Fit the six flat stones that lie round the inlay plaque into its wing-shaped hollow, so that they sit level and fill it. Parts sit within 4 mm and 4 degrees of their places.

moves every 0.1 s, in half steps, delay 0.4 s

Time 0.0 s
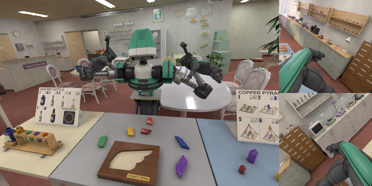C522 R453529400544534417411501454096t515488623i521606624m504606625r487607622l472604602e391553492 L562541378458544421420523555096t515512623i521394624m504394625r487393622l472396602e609591461

hold
R501492502 L501492502e486506494
R501476504e504490499 L501476504e462510486
R501458504498500501500e508476500 L501458504498500501500e447504484
R499448504e509466502 L499448502e439492483
R499444502e509460502 L499446502e436484482
R500454500e509464502 L500454500e444480487
R501464498e507466502 L499464498e453482495
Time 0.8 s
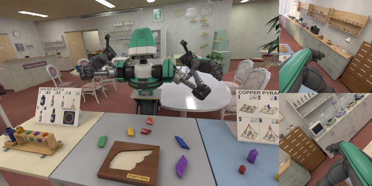C522 R453527400544534417411501454096t515488623i521606624m504606625r487607622l472604602e391552492 L563539378458544421420523555096t515512623i521394624m504394625r487393622l472396602e605592460

R501470496e505470503 L499470496e448484499
R499480496502500499500e502474506 L499480496502500499500e442492503
Re501490504 Le451502502
L499502498
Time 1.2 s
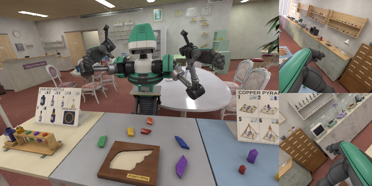C522 R453516401544533416411500454096t515488623i521606624m504606625r487607622l472604602e393545492 L563527379457543421420523556096t515512623i521394624m504394625r487393622l472396602e593589456

hold
hold
hold
B502501500
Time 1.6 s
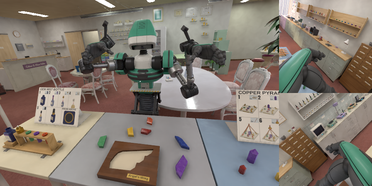C522 R453512400544534417411501454096t515488623i521606624m504606625r487607622l472604602e394539493 L562523379457544421420522556096t515512623i521394624m504394625r487393622l472396602e582587457

B508507500
B517514500
B524520500
L508508485 B526521501
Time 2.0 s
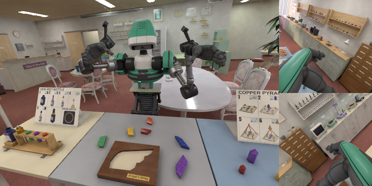C522 R453512400544534417411501454096t515488623i521606624m504606625r487607622l472604602e394540492 L563524378457544421420523556096t515512623i521394624m504394625r487393622l472396602e581588456

B523518501
R499498502 B515511501
hold
hold
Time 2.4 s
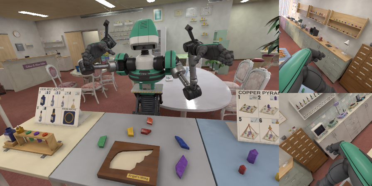C522 R456511394544534417411501454096t515488623i521606624m504606625r487607622l472604602e397540485 L565523372458544421420523556096t515512623i521394624m504394625r487393622l472396602e585588449

hold
hold
hold
hold
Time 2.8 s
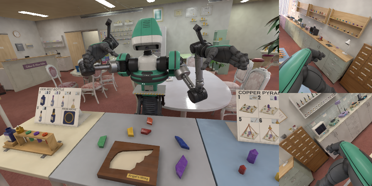C522 R460512384544534417411501454096t515488623i521606624m504606625r487607622l472604602e401540477 L570524363457544421420522556096t515512623i521394624m504394625r487393622l472396602e589588442

hold
hold
hold
hold
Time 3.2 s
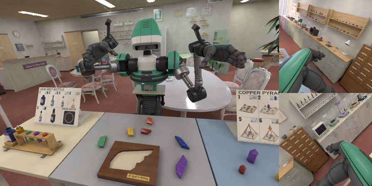C522 R460512385544534417411501453096t515488623i521606624m504606625r487607622l472604602e401540478 L570524363458544421420522555096t515512623i521394624m504394625r487393622l472396602e589588442

hold
Ri499500500m500495500r500499500
Ri497500500m500471496r500482501l500495503
Ri495500500m501446477r501452490l503467506
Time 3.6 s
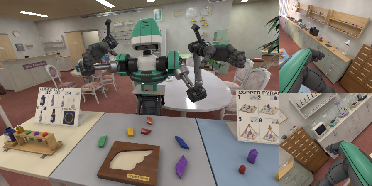C522 R460511386544534417411501454096t515488623i521606624m504606625r487607622l472604602e401540477 L570523364458544421420523555096t515512623i521394624m504394625r487393622l472396602e589588442

Ri495500500m502447460r502437461l507440489
Rm502468455r502456449l507442460
Rr501482461l502470455
Rr501498480l501495469
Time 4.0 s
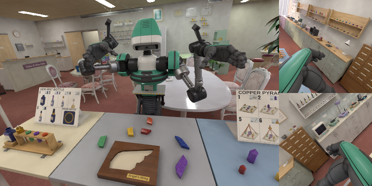C522 R460512385544534417411501454094t515488623i519606624m504588624r488596623l472601604e401540477 L570524363458544421420523555096t515512623i521394624m504394625r487393622l472396602e589588442

Rl501501491
Rm500500499r500500495l501500498
Rr500500498l500500498
Rl500500498
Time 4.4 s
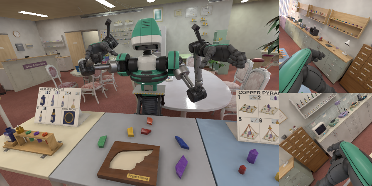C522 R460512385544534417411501454072t515488623i515605624m506544576r490540572l478538567e401540477 L570523364458544421420523555096t515512623i521394624m504394625r487393622l472396602e589588442

R504502499502498499500l500500498
R510506499503496497500
R518510499505492494500
R527514498506486492500
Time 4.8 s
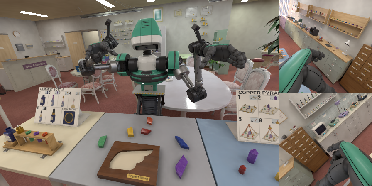C522 R460512385544534417411501454072t515488623i515605624m506544575r490540566l479539561e401540477 L570523364458544421420523555096t515512623i521394624m504394625r487393622l472396602e589588442

R535518498509482487500e498506501
R544524499510478484500e500502500
R551524504513474480500e498508501
R559526508513470475500e501512498
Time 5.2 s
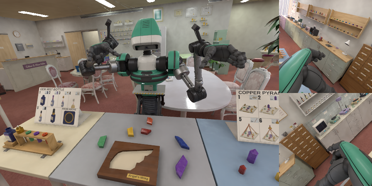C522 R463513385549535420414505450072t515488623i515605624m506544575r490540566l478539560e402540477 L570523364458544421420523555096t515512623i521394624m504394625r487393622l472396602e589588442

R566522510517468472500e503512495
R574520516517466468500e503512495
R578514523520464461500e505510494
R578506529520462454500e505518494
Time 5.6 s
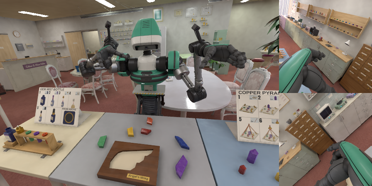C522 R474518386566533433425520437072t515488623i515605624m506544575r490540566l478539560e402542476 L570523364458544421420523555096t515512623i521394624m504394625r487393622l472396602e589588442

R577494533521462450500e505518494
R571482535523462443500e505518494
R565468535525464436500e505518494
R554458534527466431500e507520494
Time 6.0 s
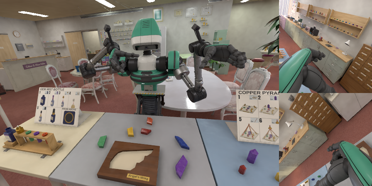C522 R490522390587521455451546426072t515488623i515605624m506544575r490540566l478539560e403544475 L570523364458544421420523555096t515512623i521394624m504394625r487393622l472396602e589588442

R540444528531470428500e507520494
R522434518533474423500e508522493
R504428507538480418500e508526493
R485426492541484415500e510528493
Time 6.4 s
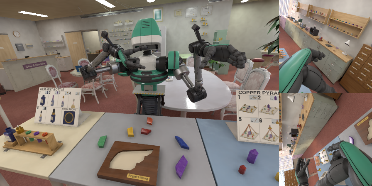C522 R504517398597492478490568427072t515488623i515605624m506544575r490540566l478539560e404548474 L570524364458544421420523555096t515512623i521394624m504394625r487393622l472396602e589588442

R470432478544488416500e510528493
R462438465546490415500e514526490
R457452454553494418500e519526486
R451472442558496420500e521528485
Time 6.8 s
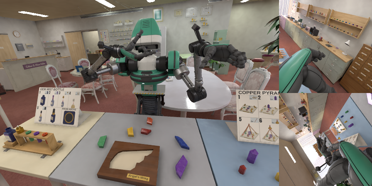C522 R508500402578439486549573452072t515488623i515605624m506544575r490540566l478539560e405552473 L570523364458544421420523555096t515512623i521394624m504394625r487393622l472396602e589588442

R448496432561498423500
R449524421568502427500e521528487
R457552419574502434500e521526487
R470582421578500441500e522526489
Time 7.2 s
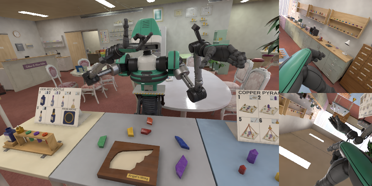C522 R500488394539415466584549475072t515488623i515605624m506544575r490540566l478539560e408557470 L570523364458544421420523555096t515512623i521394624m504394625r487393622l472396602e589588442

R481602430580500447500e522526489
R496618445584498454500e522524491
R514634464587494462500e522524491
R529638485584492467500e521522494
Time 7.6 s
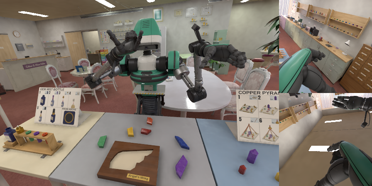C522 R487495374494438422599503490072t515488623i515605624m506544575r490540566l478539560e412562468 L570523364458544421420523555096t515512623i521394624m504394625r487393622l472396602e589588442

R540638507584488473500e521522494
R550630527581484478500e521520494
R556628548580478482500e519520494
R559636570587476482500e520528498
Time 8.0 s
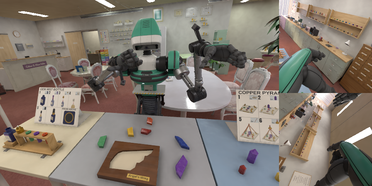C522 R487524363486498401597479486072t515488623i515605624m506544575r490540566l478539560e417567466 L570523364458544421420523555096t515512623i521394624m504394625r487393622l472396602e589588442

R556658596597480482500e523546508
R550672619602486484500e527562519
R539664632599490489500e525568528
R531638639594490493500e524564532
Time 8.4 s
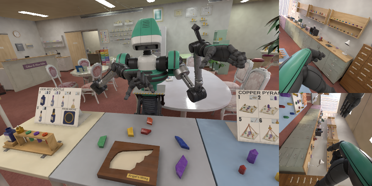C522 R497551369499549413595473484072t515488623i515605624m506544575r490540566l478539560e421572465 L570523364458544421420523555096t515512623i521394624m504394625r487393622l472396602e589588442

R524608637586488495500e524558532
R518582630577488498500e524552532
R511562620567488501500e522546531
R507546608557488504500e519538530
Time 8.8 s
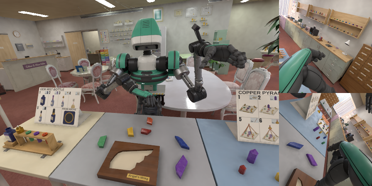C522 R508587394514593466594477477072t515488623i515605624m506544575r490540566l478539560e426584469 L570523364457544421420523556096t515512623i521394624m504394625r487393622l472396602e589588442

R503534593549488504500e518530526
R500522577542490502500e515524523
R499514561534490502500e513520517
R499510544524492503500e510516514
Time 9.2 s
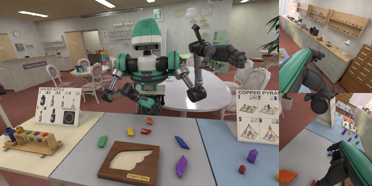C522 R512607427516595527597490476072t515488623i515605624m506544575r490540566l478539560e430596476 L570523364457544421420523556096t515512623i521394624m504394625r487393622l472396602e589588442

R498506530515494502500
R498502515509498502500
hold
R501500502
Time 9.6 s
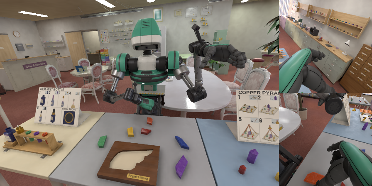C522 R512611444511584553598498482072t515488623i515605624m506544575r490540566l478539560e433601482 L570523364458544421420523555096t515512623i521394624m504394625r487393622l472396602e589588442

hold
R500500500
hold
hold
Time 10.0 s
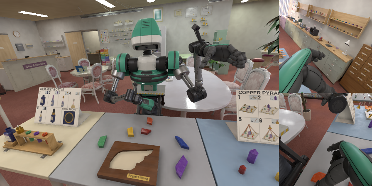C522 R511611447510581558599500483072t515488623i515605624m506544575r490540566l478539560e434603483 L570523364458544421420523555096t515512623i521394624m504394625r487393622l472396602e589588442

hold
R500502500t500503501i500491502
R500504500t500508502i500486502
R500514500t500511501i500484501
R500522500t500511501i500488500
R501528502t500510500i500491500
R500532500t500510500i500495500
R500534500t500510500i500497500
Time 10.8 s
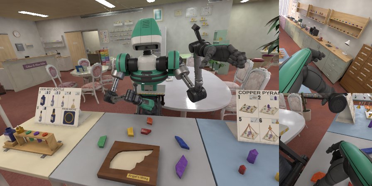C522 R511612447510581558599500483061t515493624i515594626m506544575r490540566l478539560e434603483 L570523364458544421420523555096t515512623i521394624m504394625r487393622l472396602e589588442

R500536500t500508500i501490499m500500499r500500499l500500499
R498538501t500499500i500499500r500501500l501500500
R498538501t500501500
R500532500
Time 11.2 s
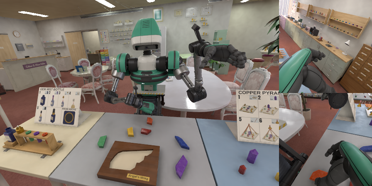C522 R511618447510581558599500483044t515504625i515584626m506544575r490540566l478539560e434604485 L570523364458544421420523555096t515512623i521394624m504394625r487393622l472396602e589588442

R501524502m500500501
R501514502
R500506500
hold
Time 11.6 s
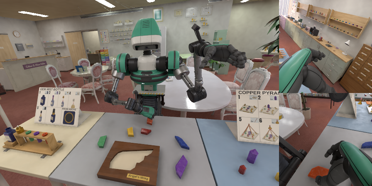C522 R511627447510581558599500483038t515510625i515581625m506544574r490540566l479539560e434605487 L570523364458544421420523555096t515512623i521394624m504394625r487393622l472396602e589588442

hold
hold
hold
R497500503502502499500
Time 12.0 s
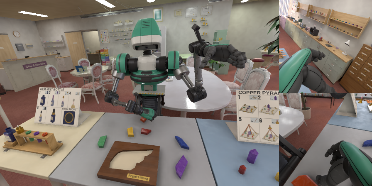C522 R511629447510581558599500483037t515511625i515582625m506544575r490541566l479539560e434606488 L570523364458544421420523555096t515512623i521394624m504394625r487393622l472396602e589588442

R492500509502506499500
R479504521499514498500
R464508534500524500500
R453512545500532500500
R452514548500534500500
R460514541500528500500
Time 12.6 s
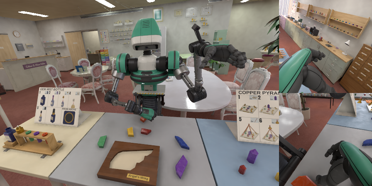C522 R511629448511581558598500481037t515511625i515582625m506544575r490541566l479539560e433606489 L570523364457544421420523555096t515512623i521394624m504394625r487393622l472396602e589588442

R473512529500518500500
R488508514500510500500
R495504504
hold
